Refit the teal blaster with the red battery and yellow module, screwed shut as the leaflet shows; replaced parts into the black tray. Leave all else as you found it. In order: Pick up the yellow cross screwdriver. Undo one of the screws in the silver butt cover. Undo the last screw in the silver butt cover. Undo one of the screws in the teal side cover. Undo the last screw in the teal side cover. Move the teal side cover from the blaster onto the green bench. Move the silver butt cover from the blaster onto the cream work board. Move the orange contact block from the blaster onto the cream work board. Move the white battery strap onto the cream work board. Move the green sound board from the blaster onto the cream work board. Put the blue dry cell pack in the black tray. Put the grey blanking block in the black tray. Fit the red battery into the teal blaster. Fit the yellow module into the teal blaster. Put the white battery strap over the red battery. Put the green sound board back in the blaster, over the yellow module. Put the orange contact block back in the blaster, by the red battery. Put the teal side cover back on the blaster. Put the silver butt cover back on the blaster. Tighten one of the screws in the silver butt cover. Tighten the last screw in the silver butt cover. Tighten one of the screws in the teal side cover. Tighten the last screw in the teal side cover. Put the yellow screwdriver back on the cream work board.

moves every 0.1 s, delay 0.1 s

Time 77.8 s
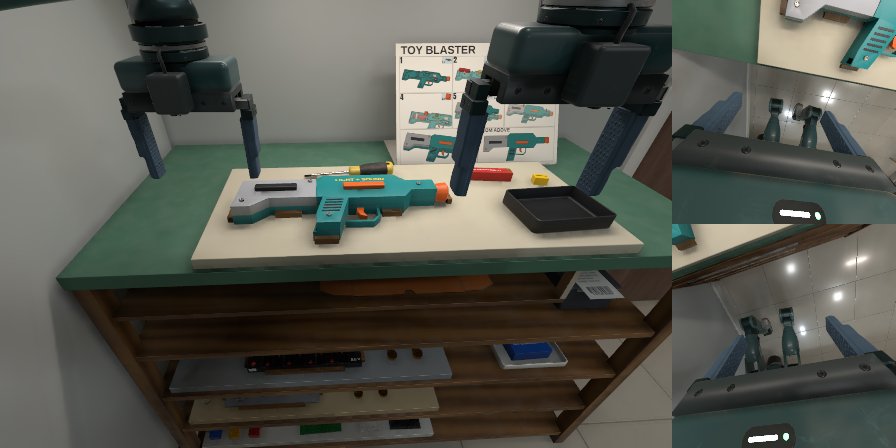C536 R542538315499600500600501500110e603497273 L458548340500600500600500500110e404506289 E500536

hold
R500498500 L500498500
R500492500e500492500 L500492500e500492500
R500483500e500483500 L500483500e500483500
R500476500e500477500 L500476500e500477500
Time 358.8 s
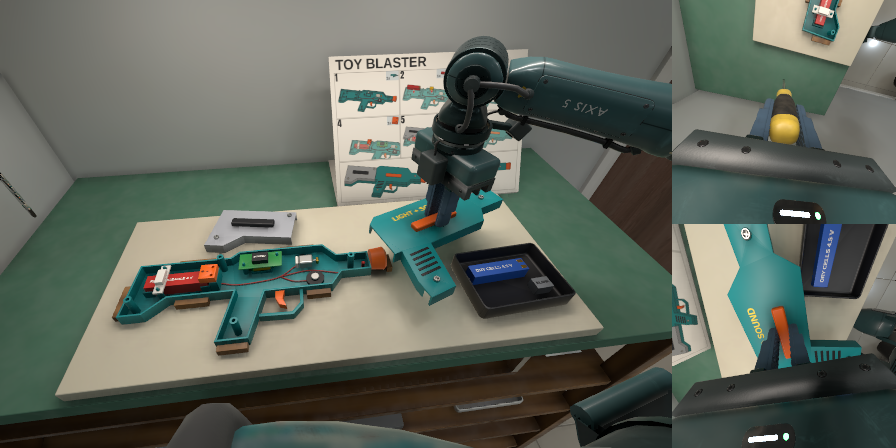C543 R535586343501600500543500410015e601540311 L388544338500600500511500401029e390516267 E481543

R438502488500512500500
R439503488500512500500
R440505488500511501500
R444507489500510501500
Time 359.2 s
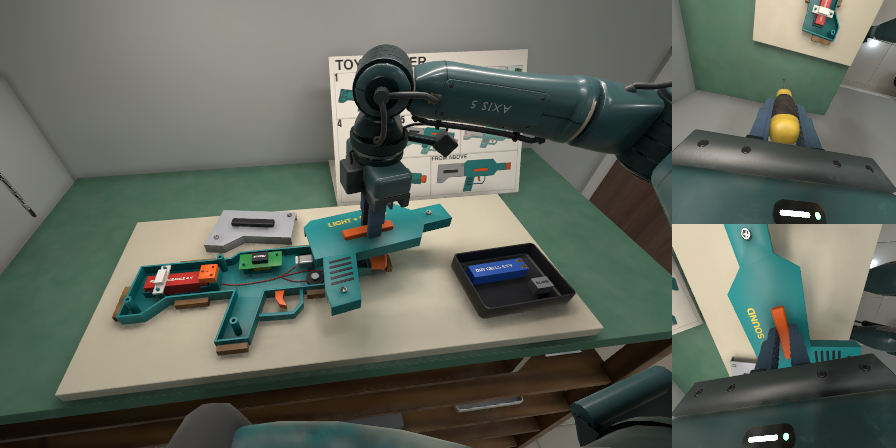C543 R506587337501600500525500403015e576540325 L388544338500600500511500401029e390516267 E481543

R449509490500509500500
R463512493500507500500
R477513495501505501500
R490509498
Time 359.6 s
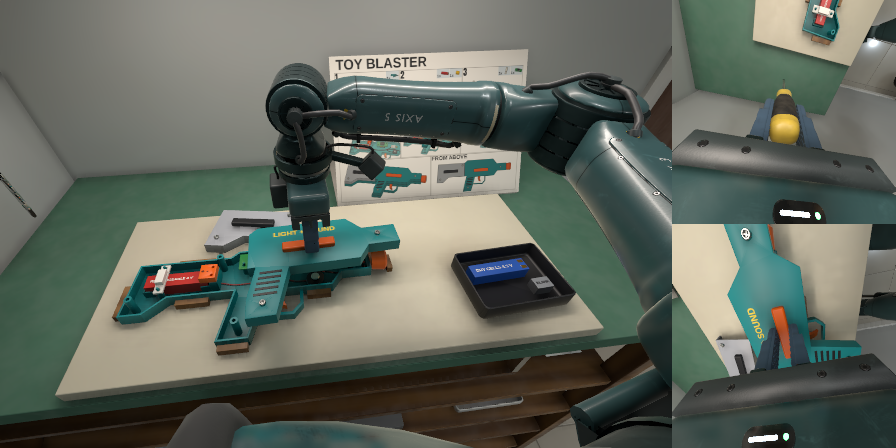C543 R487592334501600500513500401015e560542329 L388544338500600500511500401029e390516267 E481543

hold
R500500500
hold
hold
hold
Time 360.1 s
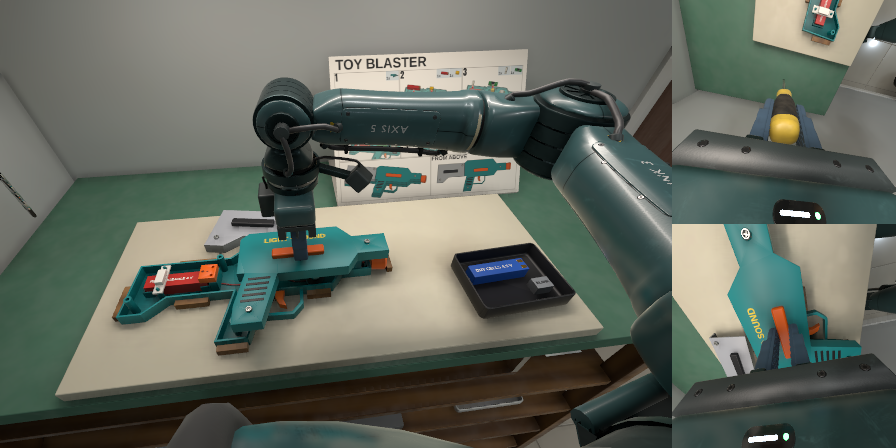C543 R485593333500600500512500401015e559543329 L388544338500600500511500401029e390516267 E481543

hold
R497500500
R493500500
R488501499
R486501499499500500500
R488501499
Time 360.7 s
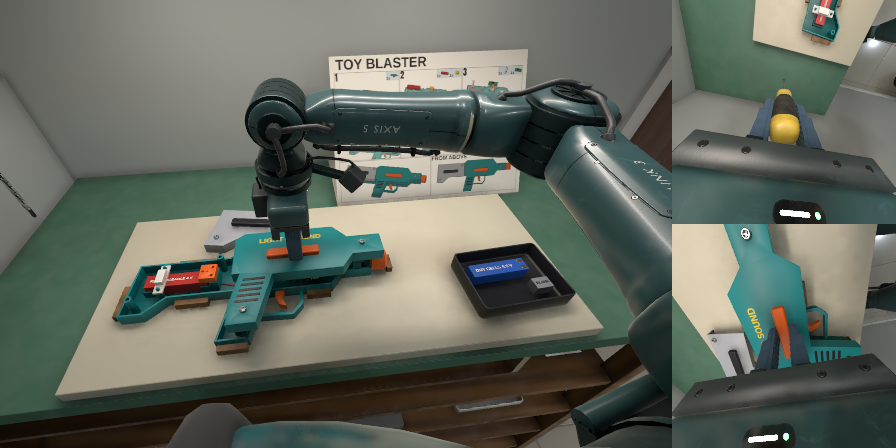C543 R481593333500600500512500401015e555543329 L388544338500600500511500401029e390516267 E481543

R491500499
R495502500
R498505500
R501507500
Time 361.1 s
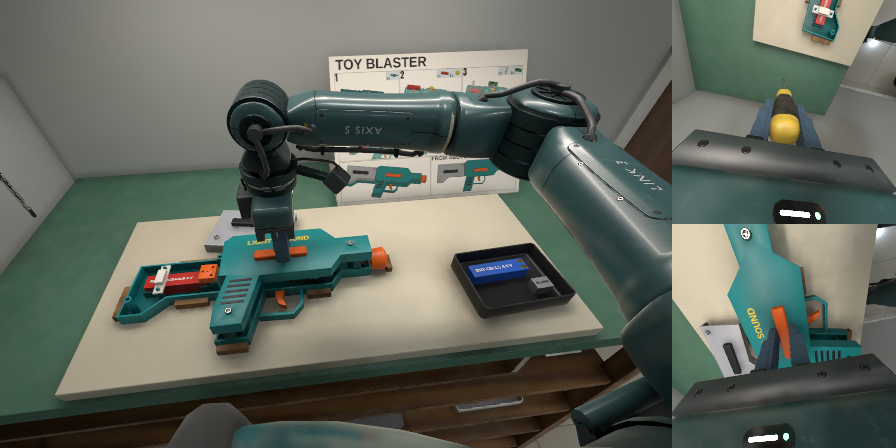C543 R478594333500600500512499401015e552543329 L388544338500600500511500401029e390516267 E481543

R502508500
R502508500
R501508500
R500507500
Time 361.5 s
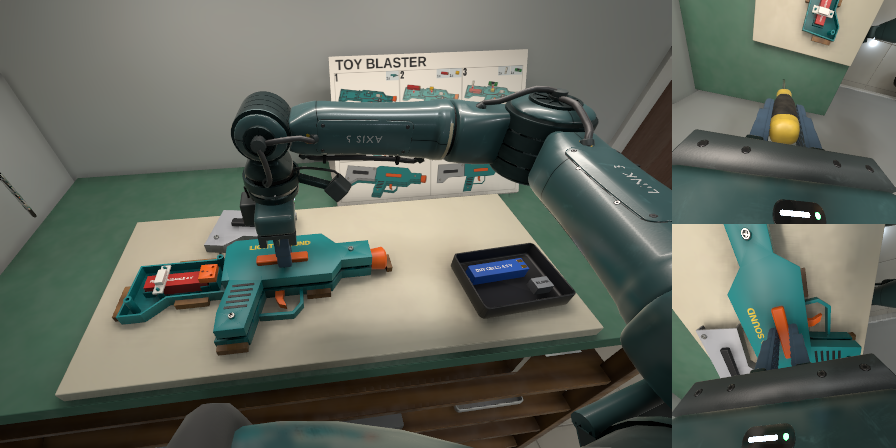C543 R479598333500600499512499401015e553545329 L388544338500600500511500401029e390516267 E481543

R500505500
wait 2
R500501500
R500500500500500500515
hold
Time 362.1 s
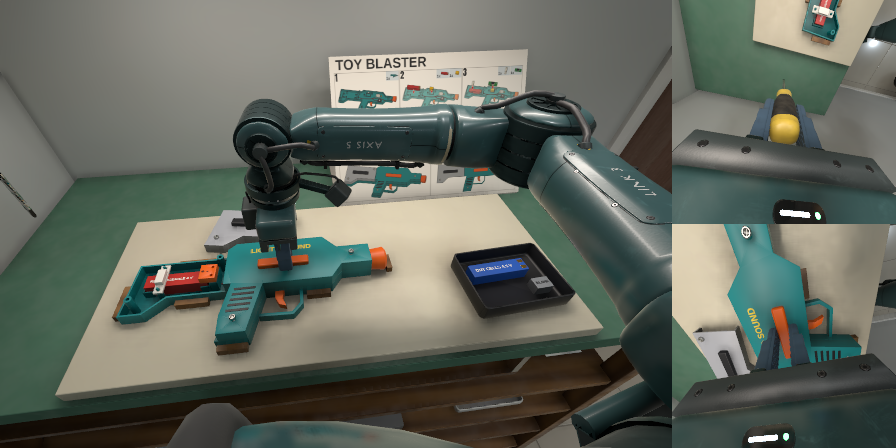C543 R479599333500600500512500401015e553546329 L388544338500600500511500401029e390516267 E481543

hold
hold
R500499500
R500496500
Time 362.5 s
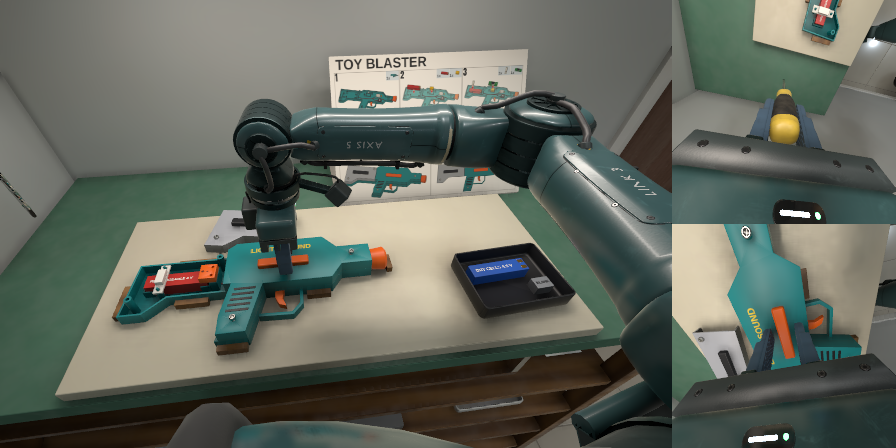C543 R479599333500600500512500401030e553545329 L388544338500600500511500401029e390516267 E481543

R500493500
R500489500
R500487501500500500503
R497486505500501500500
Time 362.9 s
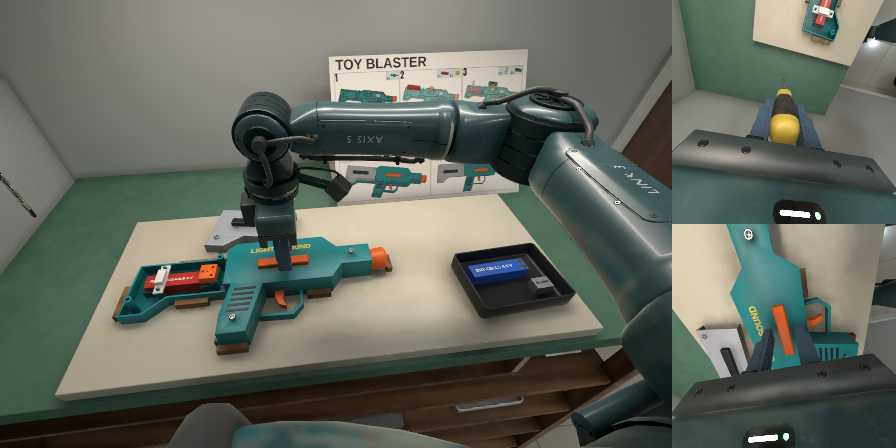C543 R479595333500600500512500401030e553544329 L388544338500600500511500401029e390516267 E481543

R492487511500502500500
R486492521500504500500
R480498529500505500503
R476501536500506500503
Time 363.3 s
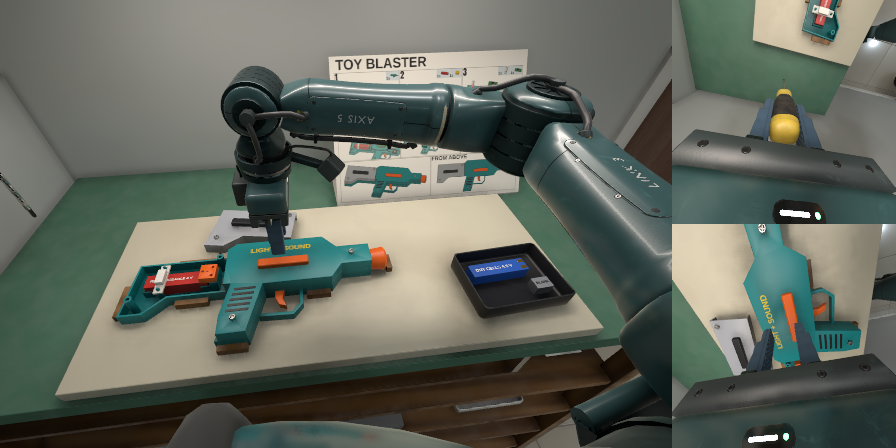C543 R474591340500600499508499400030e547542329 L388544338500600500511500401029e390516267 E481543

R474503539501507500500
R474504538501507500500
R477505534501506500500
R483508526501504500500
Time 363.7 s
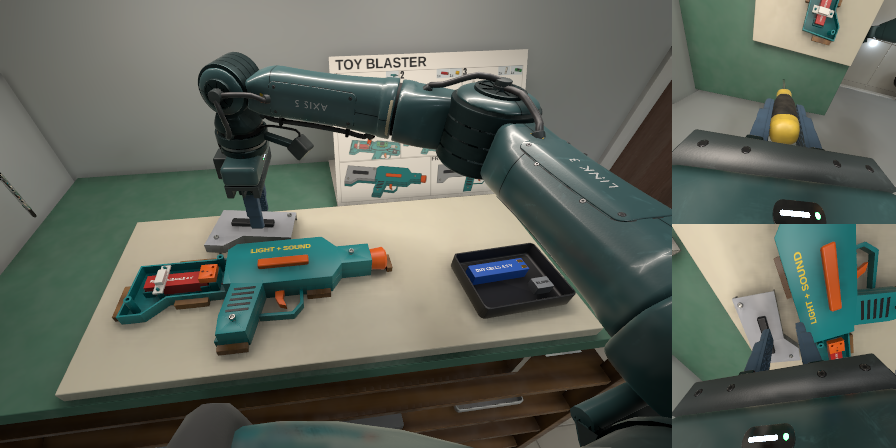C543 R464592355500600499498499400033e531541327 L388544338500600500511500401029e390516267 E481543

R489512517501503500500
R495512508
R498509502
hold
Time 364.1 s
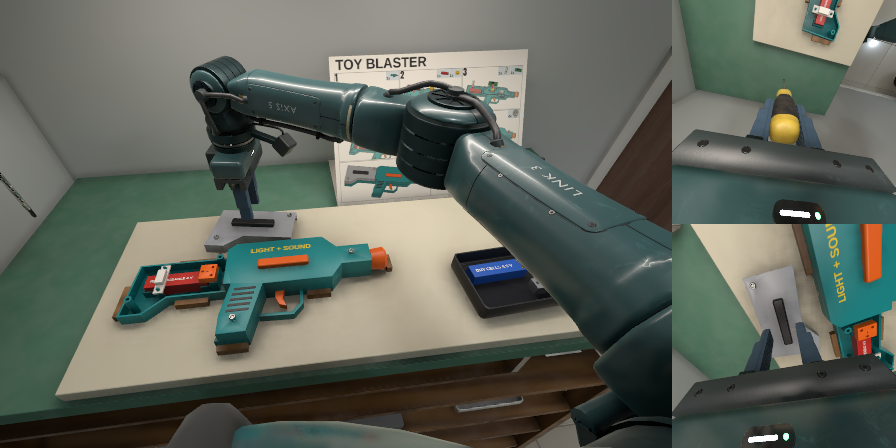C543 R460596361500600499494499400033e525543325 L388544338500600500511500401029e390516267 E481543

R500501500
hold
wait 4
R500504500
R500508500
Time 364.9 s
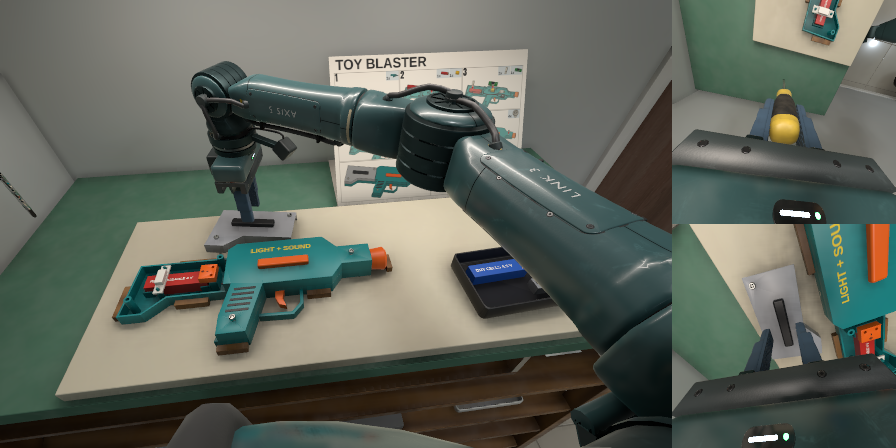C543 R460597361500600500494500400033e526544325 L388544338500600500511500401029e390516267 E481543

R500513500
R499514499
R499512499
R500508500
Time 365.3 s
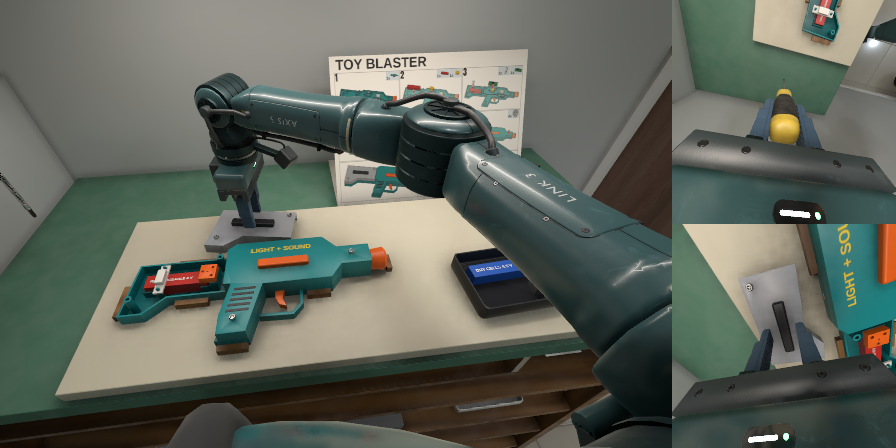C543 R460602361500600500494500400033e525546325 L388544338500600500511500401029e390516267 E481543

R500504500
hold
hold
R500500500500500500467
hold
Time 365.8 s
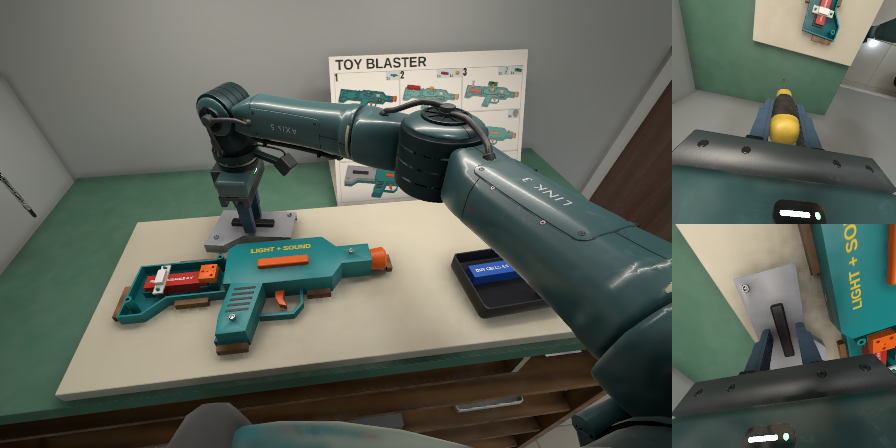C543 R460604361500600500494500400033e525547325 L388544338500600500511500401029e390516267 E481543

hold
hold
hold
hold
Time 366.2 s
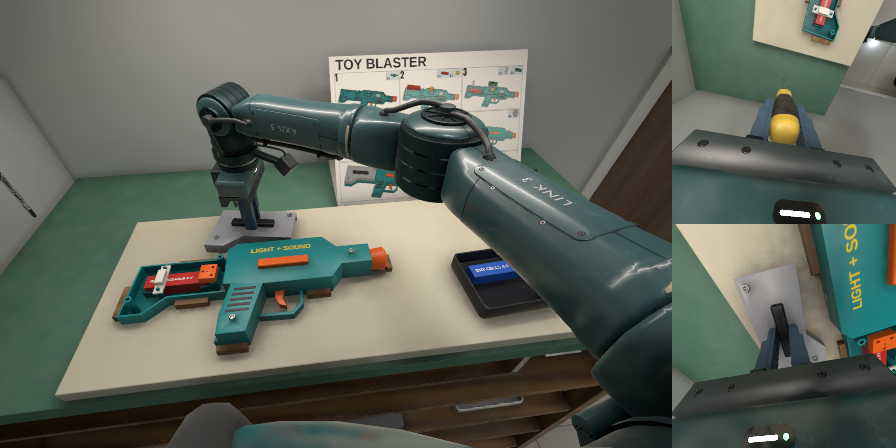C543 R460604361500600500494500400015e525547325 L388544338500600500511500401029e390516267 E481543

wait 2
R500496500
R500492500
R500487500
R500482500
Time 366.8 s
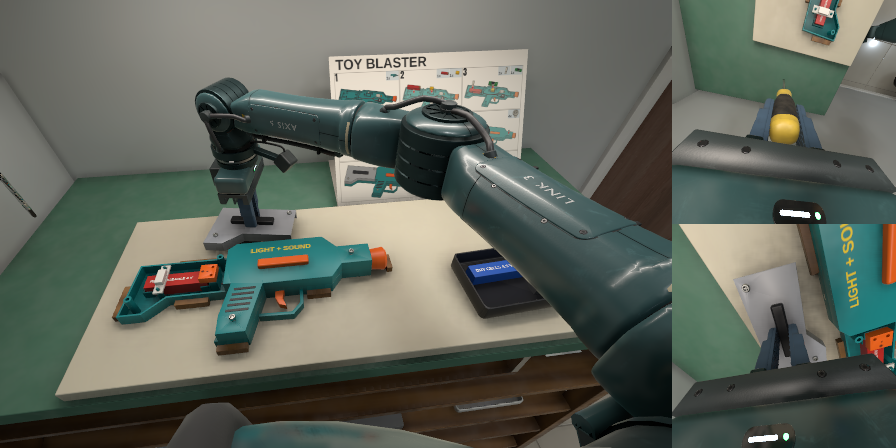C543 R460601361500600500494500400015e525545325 L388544338500600500511500401029e390516267 E481543

R500472500
R500466499
R498469495500499500500
R494479488500498500500
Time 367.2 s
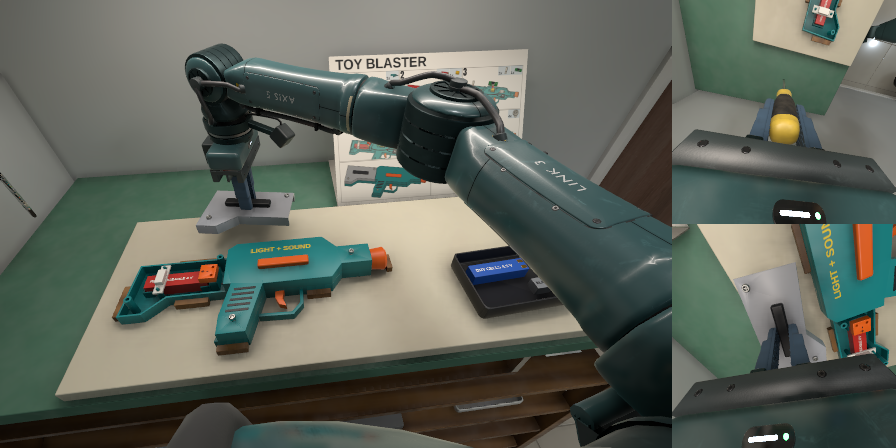C543 R459589360500600500495500400015e525539325 L388544338500600500511500401029e390516267 E481543

R489488476500496500500
R484494466500495501500
R481498459500494500500
R479500456500493500500
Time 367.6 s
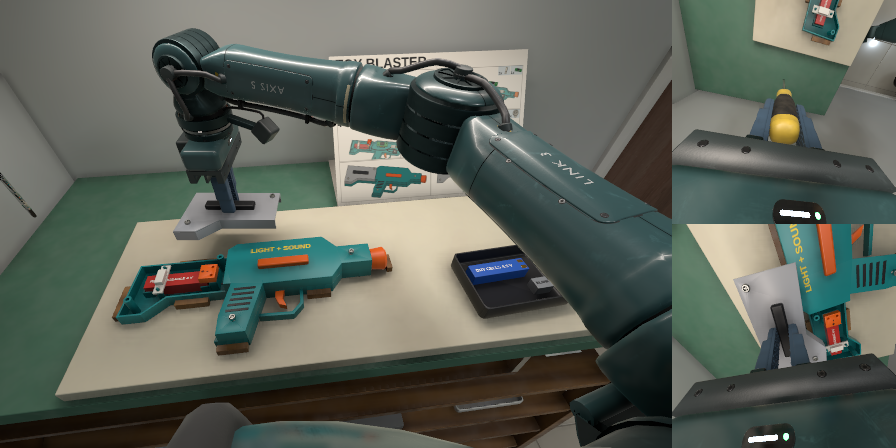C543 R453585347500600500502500400015e525538325 L388544338500600500511500401029e390516267 E481543

R479502456500493500500
R482504461500494500500
R486509471499495500500
R492512483
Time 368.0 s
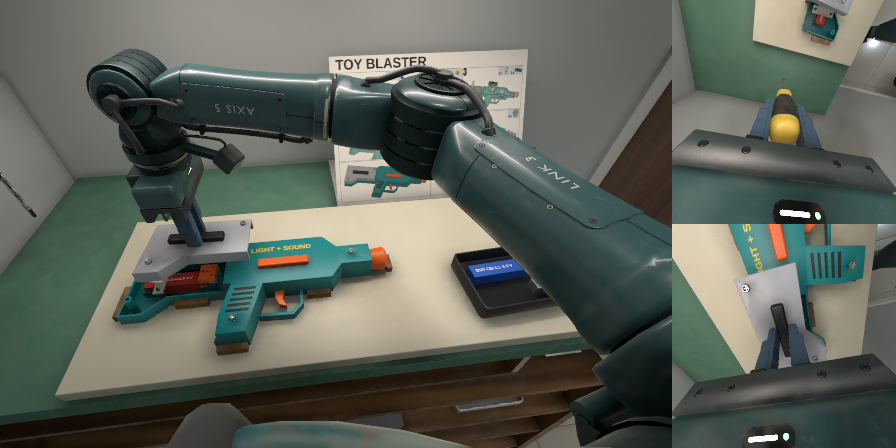C543 R446587331500600500511500401015e520539323 L388544338500600500511500401029e390516267 E481543

R496511492
R499507497
R500506500
R500507501
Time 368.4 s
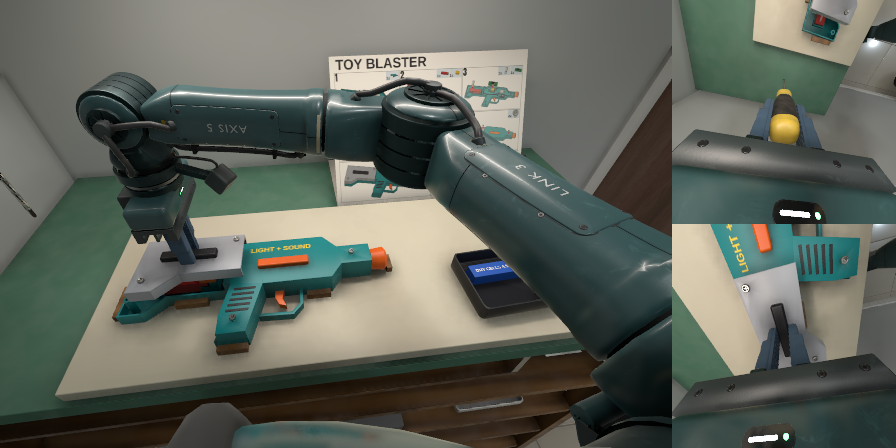C543 R444591329500600500511500401015e519541323 L388544338500600500511500401029e390516267 E481543

R500505501
hold
hold
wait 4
R496500499
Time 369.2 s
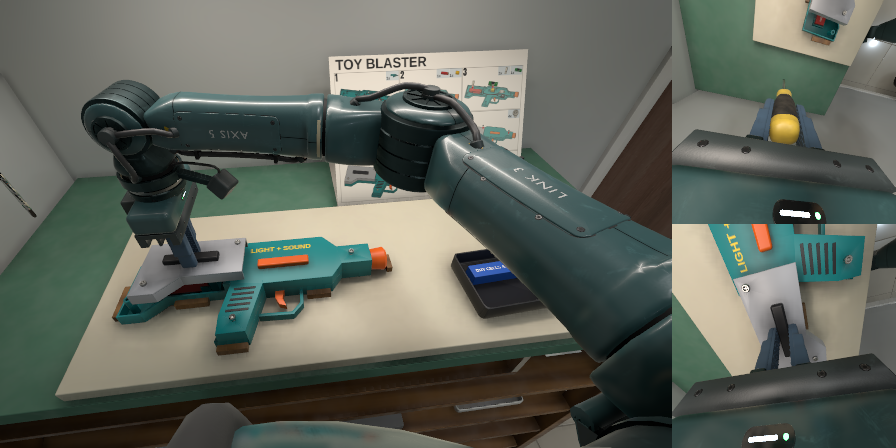C543 R444592329500600500511500401015e519541323 L388544338500600500511500401029e390516267 E481543

R491501498
R485502497501499500500
R481503497
R483502498
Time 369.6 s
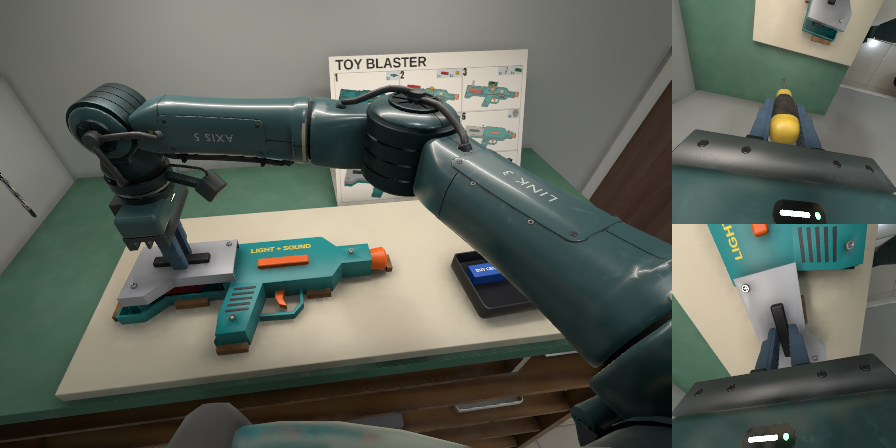C543 R439593328500600500512500401015e513541320 L388544338500600500511500401029e390516267 E481543

R488501498
R494503499
R498505500
R501507500
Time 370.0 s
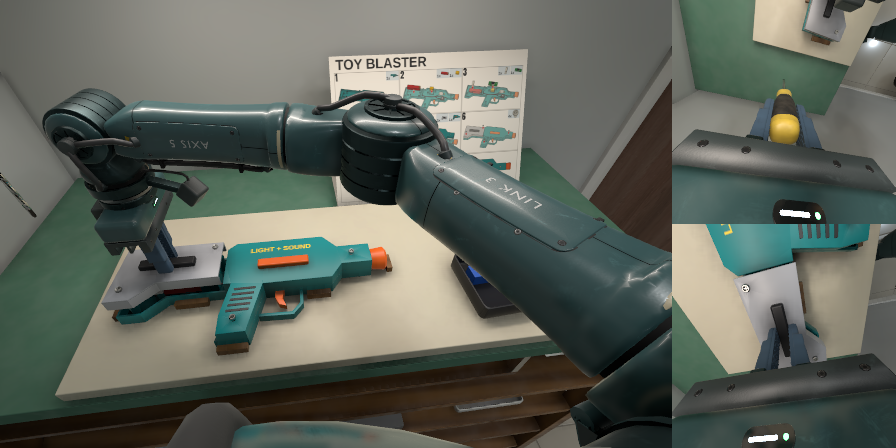C543 R436595328500600501512501401015e510542318 L388544338500600500511500401029e390516267 E481543

R502508500
R502509500
R501508500
R500507500
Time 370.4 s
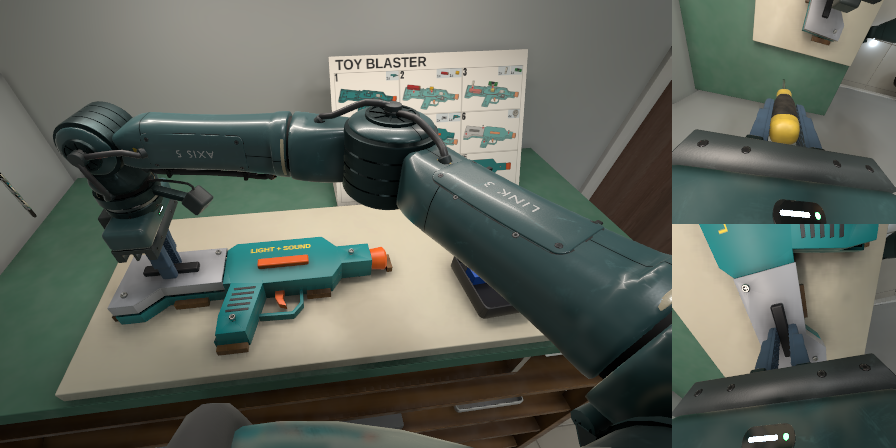C543 R436598328500600501512501401015e510543318 L388544338500600500511500401029e390516267 E481543

R500505500
R500503500
hold
hold
R500501500
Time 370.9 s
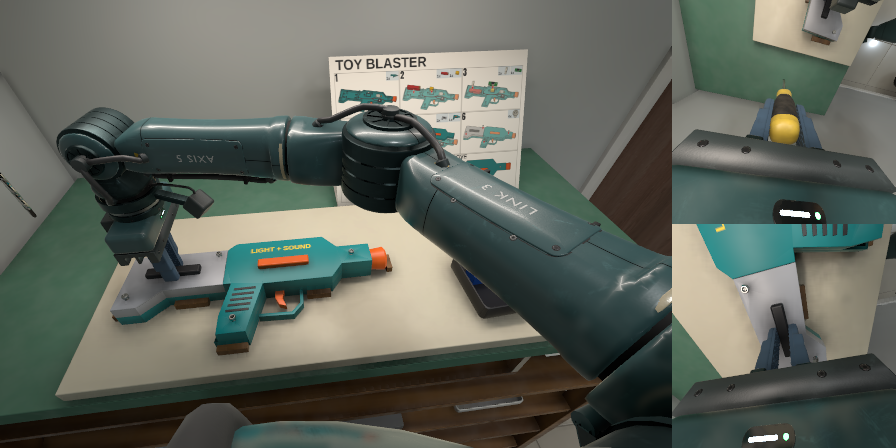C543 R436599328500600500512500401015e510544318 L388544338500600500511500401029e390516267 E481543

R500500499500500501515
hold
hold
hold
R500499500
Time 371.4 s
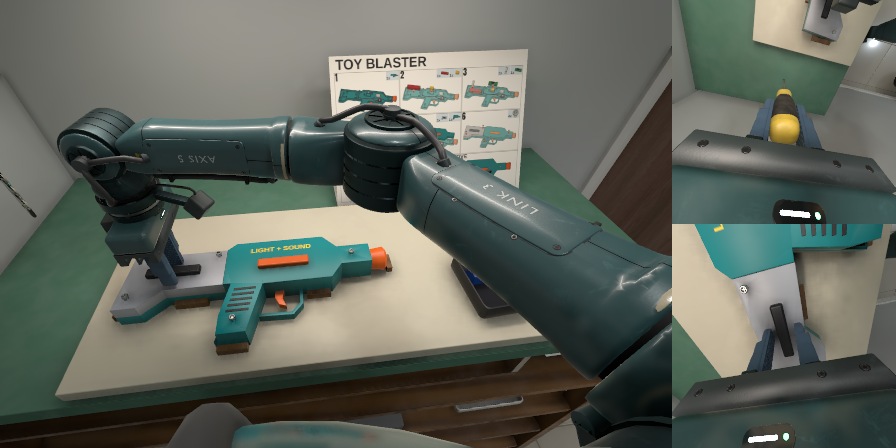C543 R436599328500600500512500401030e511544318 L388544338500600500511500401029e390516267 E481543

R500496500
R501493501 L501500500500499500500
R501489501 L503501499500494499500
R501487500 L505502497500486499500
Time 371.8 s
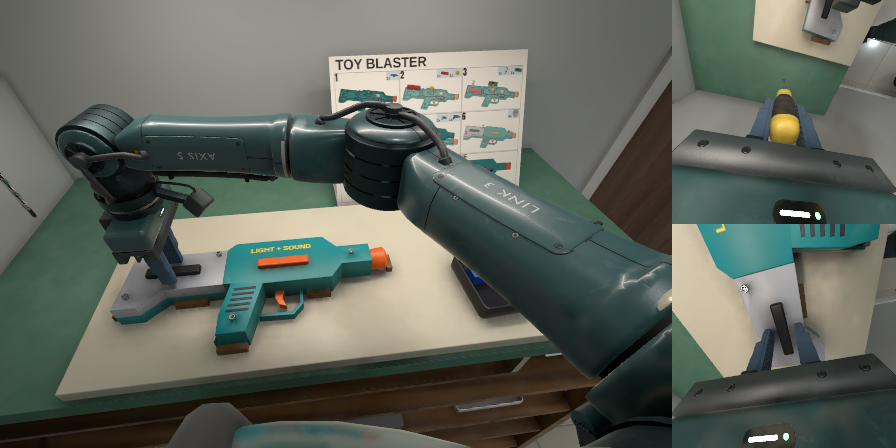C543 R436597328500600500512500401030e511543319 L389544338500600500513500401029e390516267 E481543

R507489500 L509504493500473500500
R516493500 L513506490500462500500
R531492500 L517507489499454499500e490501489
R544490500 L519508488499449499500
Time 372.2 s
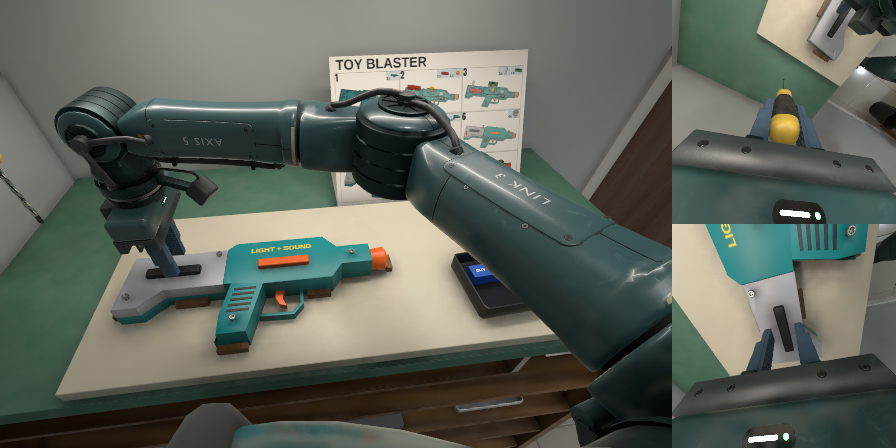C543 R441593328499600501512501401030e518541323 L393546334500600501554500416029e386517263 E481543

R554488501 L519508488500448500500
R559486500 L519509488500447500500
R561486500 L518508487500447499500e493500492
R562486500499500499500 L519508487499447499500e494499491
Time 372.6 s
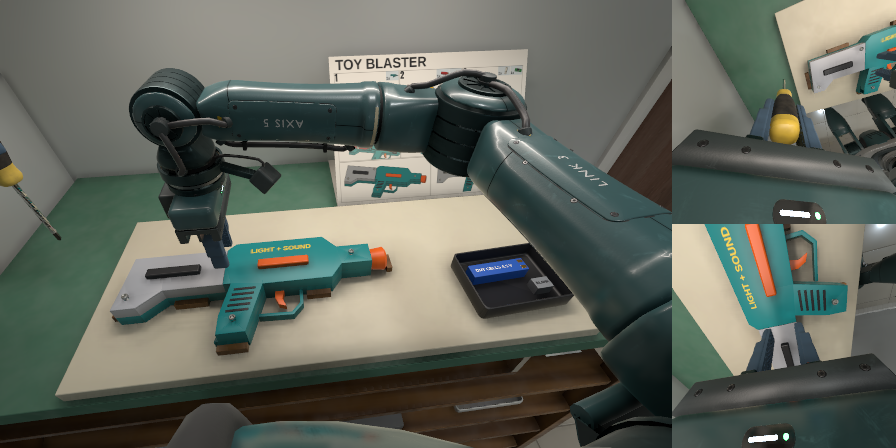C543 R464587328499600501512501401030e542539329 L401550329500600500597500476029e382518259 E481543

R562486500 L519507487500447499500e495499493
R562485501 L519508488500446499500e495500493
R561485501 L518508487500447499500e496499494
R561486501 L519508487499447499500e497498494
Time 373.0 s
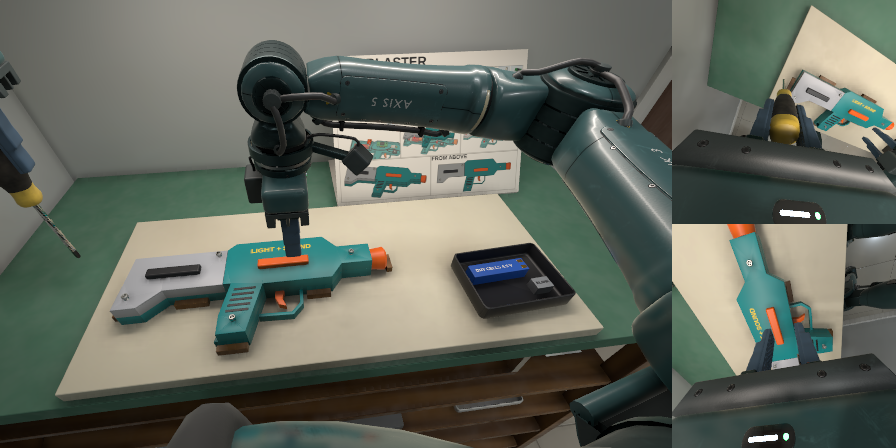C543 R486582328499600501512501401030e561538329 L408553324500600500591500542029e381518256 E481543

R562486500 L519508487499446500500e498497495
R562485500 L519508488500447500500e498496495
R561485501 L517507489500451500500e498496495
R562486501 L515507490500455499500e499497496
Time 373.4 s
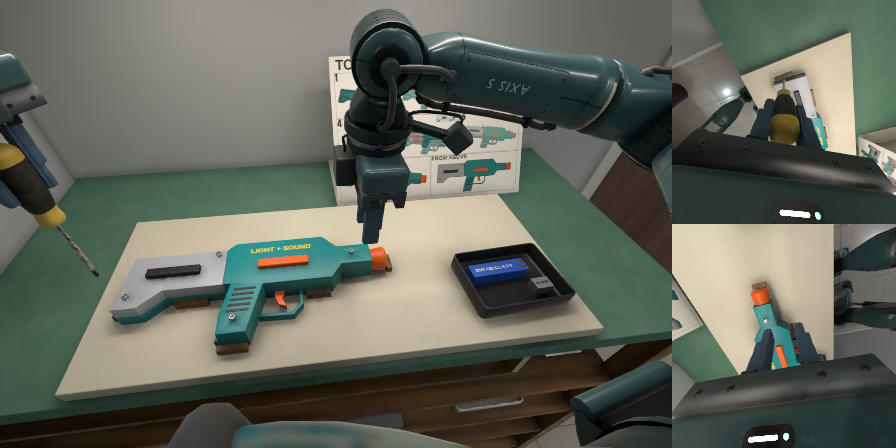C543 R512576328499600501512501401030e585536321 L416556319500600500536500593029e380517254 E481543

R561486501 L511505492500467499500e499498497
R561486501 L507503495500479500500e500498499
R561485501 L503501498500490500500
R561486501
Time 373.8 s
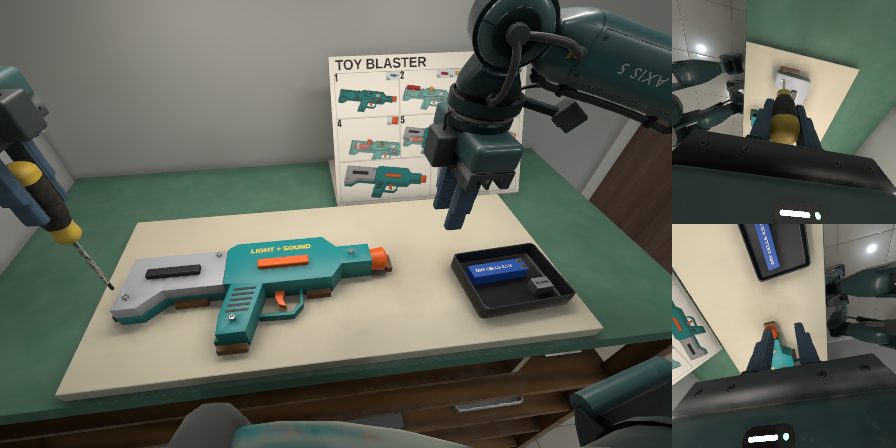C543 R541570328499600501512501401030e611537301 L421559316500600500485500599029e379516253 E481543

R557486501
R551488501 L500500500500500500500
R538491500
R525494500
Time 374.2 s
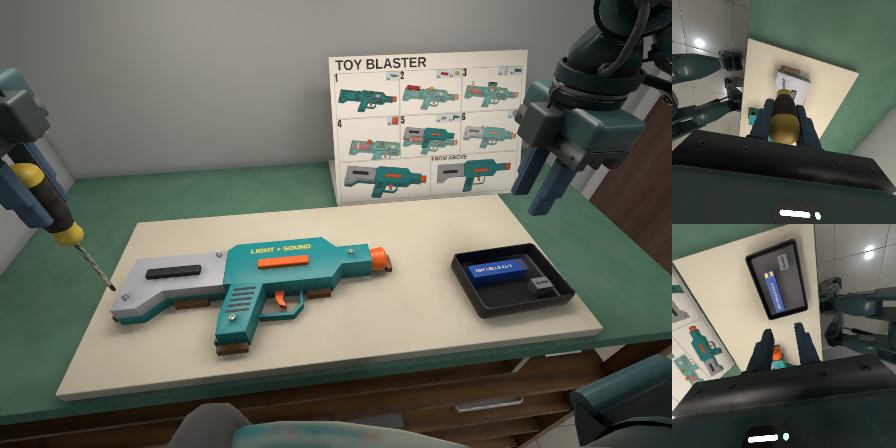C543 R564564328499600500512500401030e620538286 L421559315500600500484500599029e379516253 E481543

R511497501
R504499501
hold
L500499500
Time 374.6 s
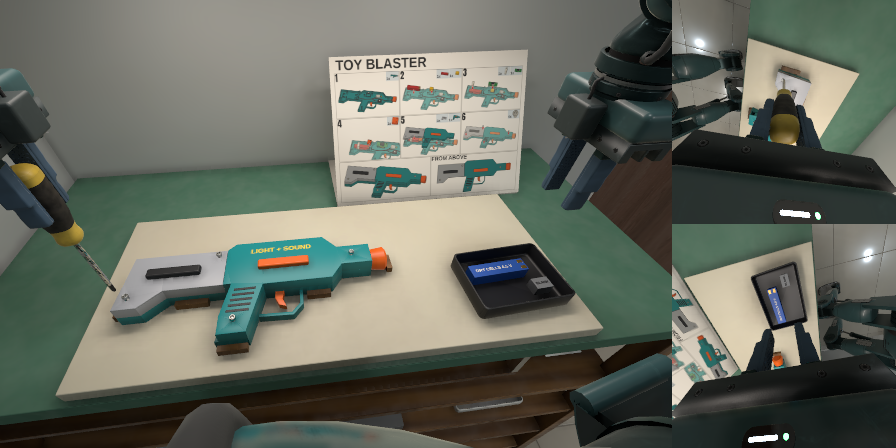C543 R568563328499600500512500401030e621538284 L421559315500600500484500599029e379516253 E481543

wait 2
L502502500
L504505500
L505506501
L504506501
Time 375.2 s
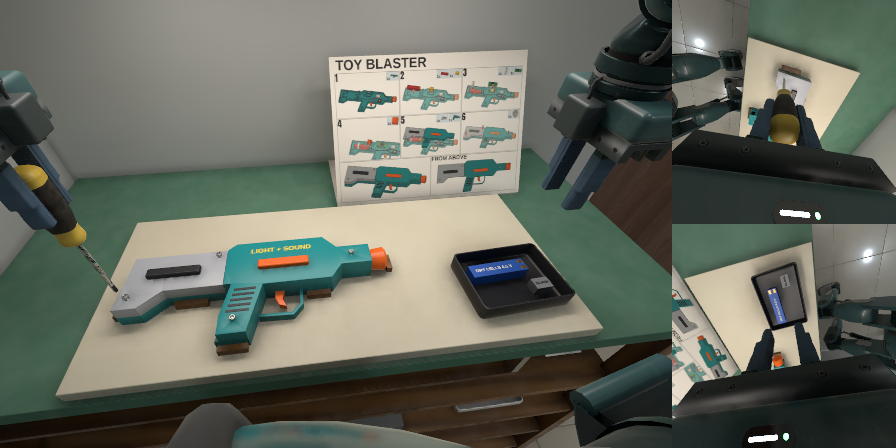C543 R568563328499600500512500401030e621538284 L422560315500600500484500599029e379516254 E481543

L502508500
L501509500500502500500
L500506500500511500500
L500504500500522500500
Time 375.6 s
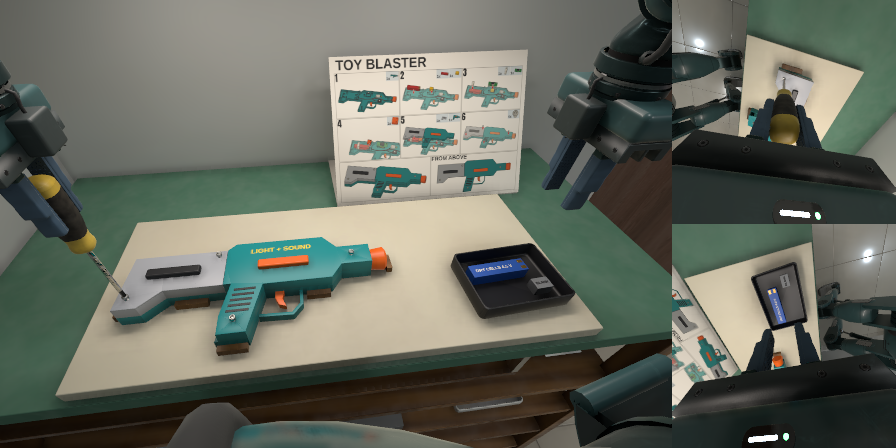C543 R568563328499600500512500401030e621538284 L423563316500600500487500599029e379517254 E481543

L500504500500528500500
L500504500500529500500
L500504500500529500500e499503500
L499504500499529500500e500501500
